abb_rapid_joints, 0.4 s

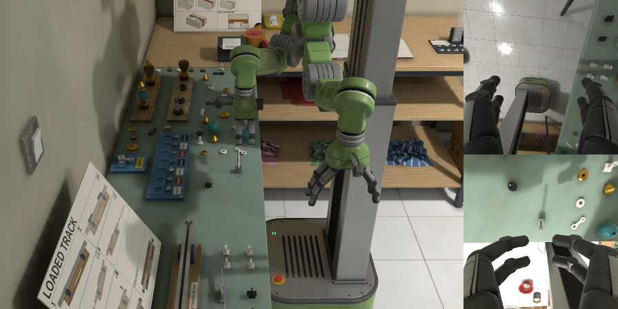R joints -63 -6 52 66 121 147 -87, 273 183 121, 0 0 -100, 1 -100 0, 33, tips 18 -24 131, 18 25 131, -18 25 131, -18 -25 131. L joints 94 -31 93 55 111 159 -160, 54 566 209, 0 0 -100, 100 7 0, 126, tips 18 74 147, 18 -74 147, -18 -74 147, -18 74 147. Torso joints 743. Base. Camera 305 1602 1016, 0 -83 -56, -100 0 -1
T_ROB_R: MoveAbsJ [-63.0,-5.7,51.6,66.2,120.7,147.0,-86.8], vmax, fine, tool0;
T_ROB_R: g_MoveTo 33.0;
T_ROB_R: Set_thumb [18.2,-24.3,130.6];
T_ROB_R: Set_index [18.4,24.7,130.9];
T_ROB_R: Set_middle [-18.4,25.1,130.7];
T_ROB_R: Set_ring [-18.4,-24.9,130.5];
T_ROB_L: MoveAbsJ [94.3,-31.1,92.8,54.9,111.0,158.5,-159.6], vmax, fine, tool0;
T_ROB_L: g_MoveTo 126.1;
T_ROB_L: Set_thumb [18.4,74.0,146.6];
T_ROB_L: Set_index [18.4,-74.1,146.5];
T_ROB_L: Set_middle [-18.4,-74.1,146.5];
T_ROB_L: Set_ring [-18.4,74.1,146.5];
Set_torso [743.1];
Set_base [0.0,0.0,0.0];

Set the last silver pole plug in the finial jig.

T_ROB_R: MoveAbsJ [-63.0,-5.7,51.6,66.2,120.7,146.9,-86.8], vmax, fine, tool0;
T_ROB_R: g_MoveTo 75.1;
T_ROB_R: Set_thumb [18.2,-53.7,148.0];
T_ROB_R: Set_index [18.4,55.0,148.2];
T_ROB_R: Set_middle [-18.4,55.3,148.0];
T_ROB_R: Set_ring [-18.4,-55.2,147.8];
